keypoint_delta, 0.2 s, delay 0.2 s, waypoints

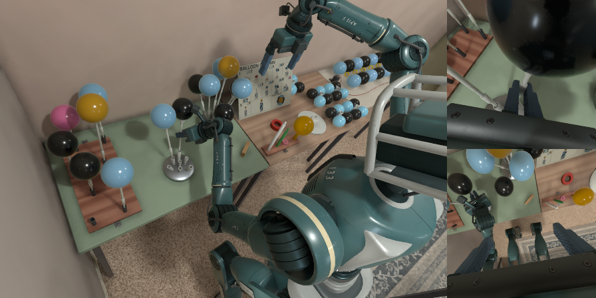R 277 439 677, 0 100 0, 86 0 52, 110. L 18 796 649, -63 71 30, 65 27 71, 10. Base. Camera 908, 19 78 60, 97 -23 0

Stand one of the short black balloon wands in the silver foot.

L503523490494497495500500502 B500500500
